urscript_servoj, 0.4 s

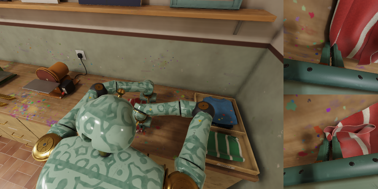R joints 115 17 -104 117 -122 91 -106, 432 -23 15, 18 1 -98, 0 100 1, 9. L joints 113 -1 -112 61 120 -82 -91, 641 -11 16, 25 0 -97, -8 100 -2, 6. Torso joints 219. Base. Camera -17 -161 738, 70 22 -68, 28 -96 -1
servoj([2.0123, 0.2935, -1.8215, 2.0452, -2.1363, 1.5929, -1.8575]) # right
rq_move(235) # right
servoj([1.9752, -0.0120, -1.9485, 1.0616, 2.0874, -1.4252, -1.5857]) # left
rq_move(242) # left
set_torso([0.219])
set_base([0.000, 0.000, 0.0000])

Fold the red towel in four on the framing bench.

servoj([2.0685, 0.2403, -1.7433, 1.9832, -2.0592, 1.6649, -1.9121]) # right
rq_move(255) # right
servoj([2.0533, 0.0721, -1.9110, 1.1465, 2.1344, -1.4709, -1.6624]) # left
rq_move(255) # left
set_base([0.000, 0.000, -0.0004])
